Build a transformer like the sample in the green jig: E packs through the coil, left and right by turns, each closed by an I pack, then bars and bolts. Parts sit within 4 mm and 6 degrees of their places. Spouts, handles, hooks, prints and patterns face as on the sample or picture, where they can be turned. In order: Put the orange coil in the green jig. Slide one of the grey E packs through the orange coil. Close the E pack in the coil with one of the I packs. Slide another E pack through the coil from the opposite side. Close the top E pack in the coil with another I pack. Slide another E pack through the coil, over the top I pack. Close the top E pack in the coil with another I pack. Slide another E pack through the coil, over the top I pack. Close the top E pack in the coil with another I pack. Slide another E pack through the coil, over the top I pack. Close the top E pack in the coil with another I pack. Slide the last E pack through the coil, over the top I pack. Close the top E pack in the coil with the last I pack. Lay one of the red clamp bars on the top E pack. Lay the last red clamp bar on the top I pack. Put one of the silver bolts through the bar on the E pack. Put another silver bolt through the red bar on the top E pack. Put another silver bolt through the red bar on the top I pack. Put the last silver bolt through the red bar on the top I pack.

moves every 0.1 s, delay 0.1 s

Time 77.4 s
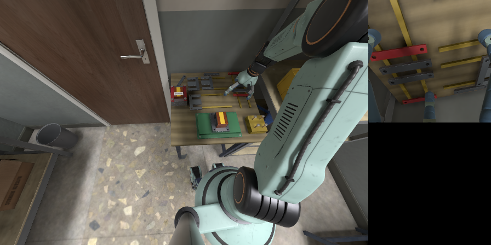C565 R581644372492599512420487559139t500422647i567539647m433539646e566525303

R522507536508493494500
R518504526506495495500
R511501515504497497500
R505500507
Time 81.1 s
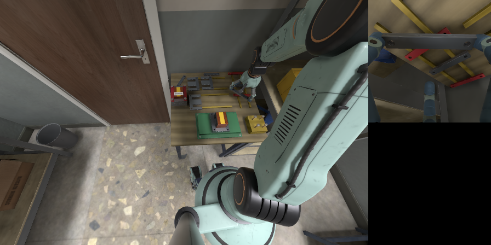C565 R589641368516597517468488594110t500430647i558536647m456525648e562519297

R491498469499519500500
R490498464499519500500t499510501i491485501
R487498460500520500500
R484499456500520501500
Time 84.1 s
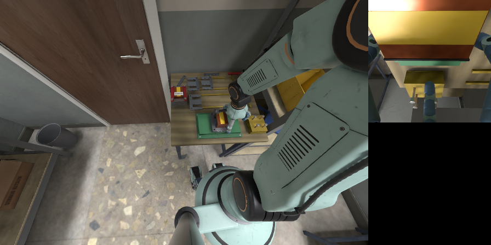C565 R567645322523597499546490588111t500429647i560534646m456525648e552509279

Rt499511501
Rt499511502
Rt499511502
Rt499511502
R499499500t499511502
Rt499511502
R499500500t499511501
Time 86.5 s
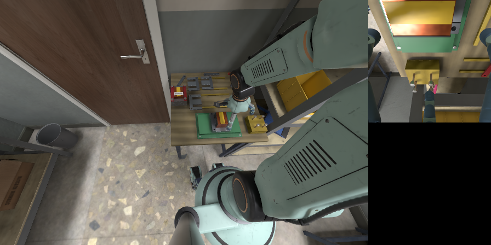C565 R564632325523597500546489588140t500422646i568539647m434538647e551505269

R471492539500500498500
R470500542500500498500
R471507542500499497500
R473513541501499497500
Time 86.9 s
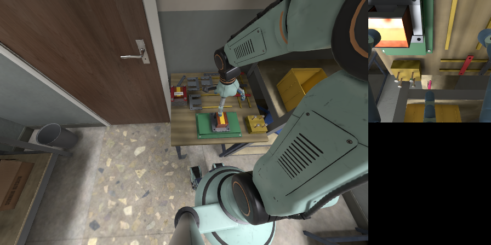C565 R553627341527596499545488589139t500422646i567539647m433539647e548509278

R476517541501499497500
R478519542501499497500
R478520543502499497500
R477518543502499497500
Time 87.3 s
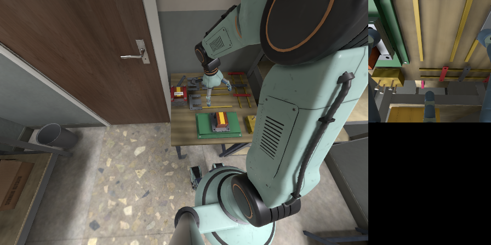C565 R542634359532595500543486589139t500422646i567539647m433539647e541519295

R477517543501499497500
R477516543501499498500
R477515543501499498500
R478513540502499498500
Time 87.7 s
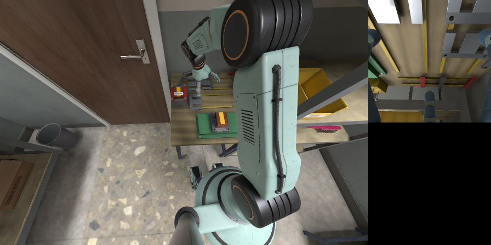C565 R532641378536593501542483589139t500422646i567539647m433539647e533534309

R480512536
R486508526501499499500
R492505516
R496502507
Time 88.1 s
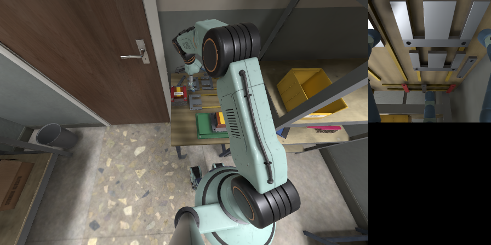C565 R524646393538592502540481590139t500422646i567539647m433539647e527549319

hold
hold
hold
R503503500
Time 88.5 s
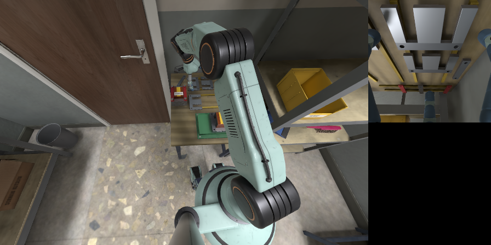C565 R523647395538592502540481590139t500422646i567539647m433539647e526551320

R506506501
R508510501
R508513500501501501500
R505512500
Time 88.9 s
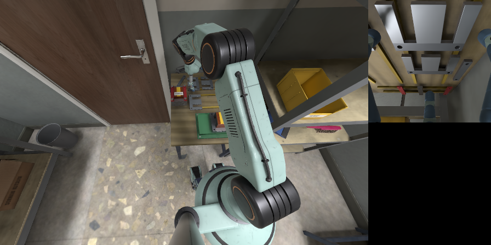C565 R525649395538592503540481590139t500422646i567539647m433539647e527552321

R502509500500500500500
R500505502
R500502504
R500500505
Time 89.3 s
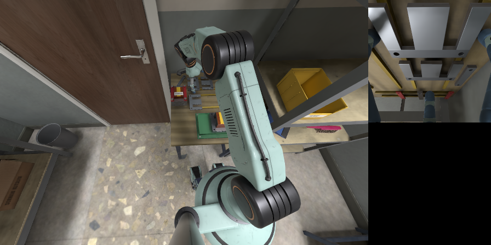C565 R526653396538593503541481589139t500422646i567539647m433539647e528553322

R500500504
R500500501t500501501
R500500497i495497500m504498500
R500500496i490494500m509495500
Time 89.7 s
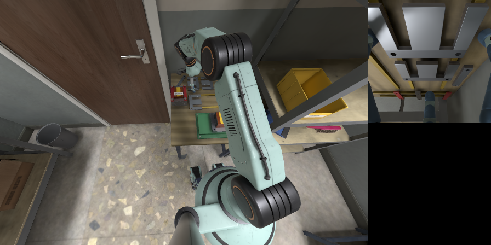C565 R526653397538593503541481589139t500422646i567539647m433539647e528555322

Ri490495500m509495500
R500500500500500499500i490495499m508495499
Ri503502500m508495499
Rm509495499
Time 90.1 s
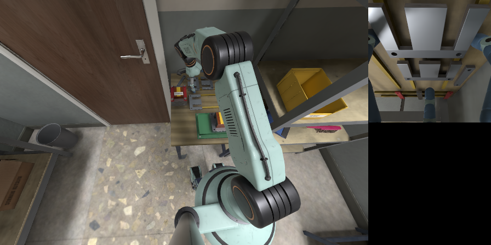C565 R526653396538592503541480589124t500422647i557534647m443533647e527554322

Rm510494500
Rt500507501i491494501m503498501
Rt500514502i481488501m509494501
Rt500520502i474484500m516491499
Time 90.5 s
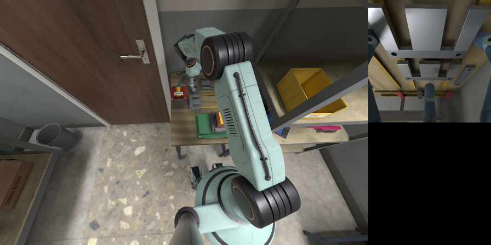C565 R526653396539592503540480589117t500424647i560535647m453527647e527554322

Rt500520502i476484499m517490498
Rt500524501i476479498m515491497
R500498500t500522501i480476498m508495498
R500493500501500501500i482473498m504498499
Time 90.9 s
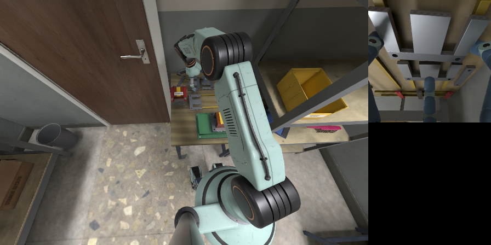C565 R526653396539592503540481589097t500429647i550538647m470517645e527554322

R500487499i482472498
R504484495
R508481490i483471498
R518482481
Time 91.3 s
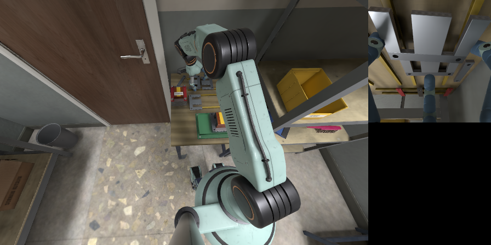C565 R527649395538592503541480589094t500429646i551538647m474515644e528550320

R527484471
R534487464
R536489462
R537492462t499521502i482471498
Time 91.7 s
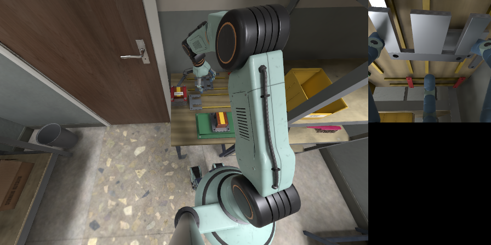C565 R537643384538592504540480589095t500429646i552538647m474515644e534536312

R537493463
R538493464499501500500
R539493465
R540493465
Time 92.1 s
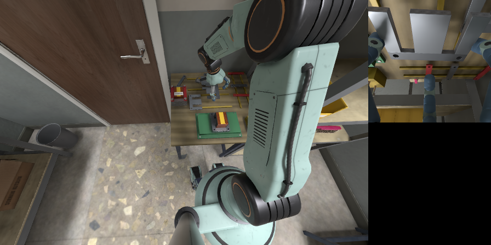C565 R554640368538592504541480589095t500429646i553537646m474515644e542524302

R539492466t499521502i482471498
R537492464
R533493461499501500500
R524497455
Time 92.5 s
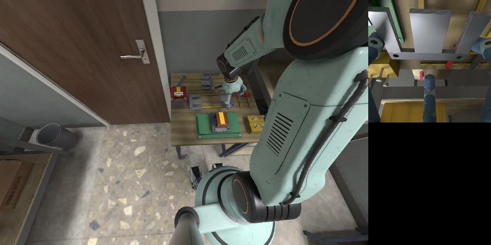C565 R571637353538593503541480589095t500429646i555536646m474515644e550515291

R514502451
R505505452t499521501i481471498
R499506457
R497505468
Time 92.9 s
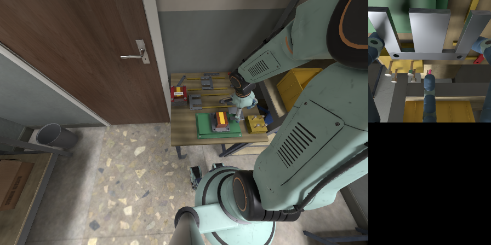C565 R578638332538592503541480589096t500429646i555536646m474515644e552509279

R497503481
R499501491
R499500497500501501500
hold
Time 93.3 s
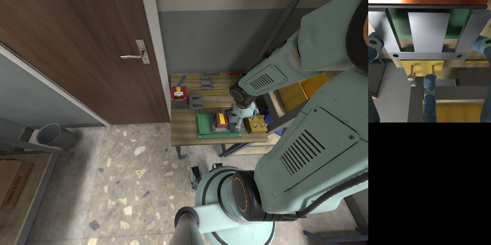C565 R577640322538592503541480589096t500429646i556535646m474515644e552507275

R500499501
R499499501
R496501501500499499500
R492502501500498499500
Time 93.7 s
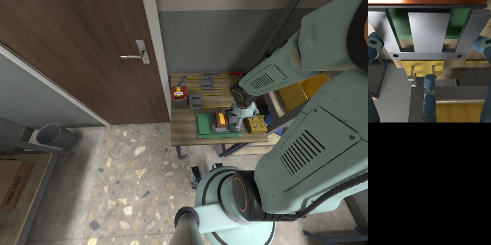C565 R577640322538593502542480589096t500429646i556535646m474515644e552508275

R490502500500498499500
R488501499500498499500
R485500499
R482499499
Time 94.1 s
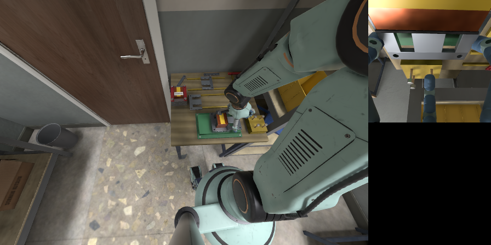C565 R573641323540592504539479590096t500429646i556535646m474515644e550508276

R478500499
R475500499
R479500499
R485500499
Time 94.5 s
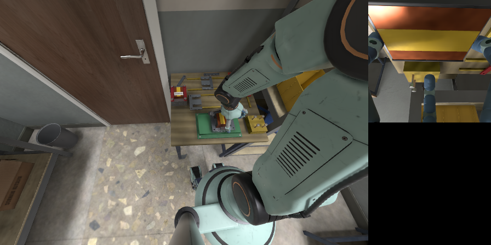C565 R564641322540592504539479590096t500429646i556535646m474515644e547508277

R493501499
R498503500
hold
hold
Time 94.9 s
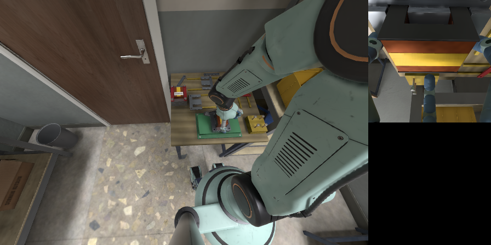C565 R560642322540592504539479590096t500429646i556535646m474515644e546509278

Rt499522502i480473498
hold
R500501500t499515503i481483500
Rt500505501i495493501
R500500500500500499500t500499500i501500500m499501500
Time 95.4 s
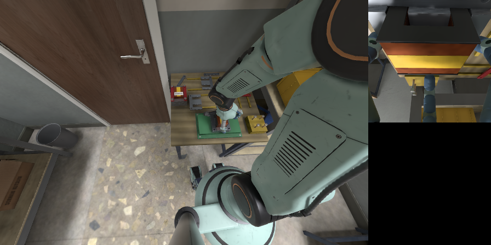C565 R560642322540592504539480590096t500428646i555536646m474515644e546509278

Rt500497499i504500500m497502500
Rt500495499i505501500m495503500
Rt500489499i515506500m475514502
Rt500490501i514505500m460523503
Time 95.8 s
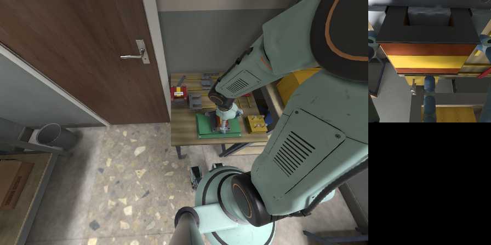C565 R560642322540591504539479590103t500425645i559537646m471517644e546509278

R500494500500500501500t500496502i508503500
R500487500t500507502i496497500m488507498
R502482502500497501500t500505501i498498501m496502498
R505479505500492501500t500504500i498498500
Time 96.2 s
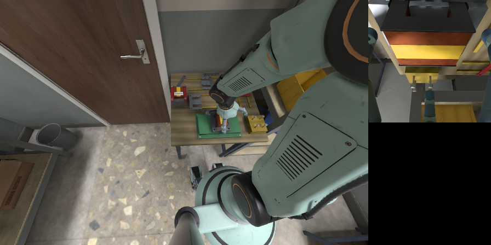C565 R560639322539592504538480590139t500420647i568540647m436537648e547508276

R510477512500487502500i499499500
R513478518499483502500
R514484524499482502500
R514490530499481502500
